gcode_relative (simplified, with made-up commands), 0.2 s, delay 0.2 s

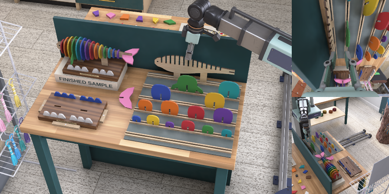R 643 -210 189, 14 1 -99, -1 100 1, 26. Base. Camera 412 1236 1384, 20 -68 -70, -97 -25 -4

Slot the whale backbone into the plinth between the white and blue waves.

G4 P0
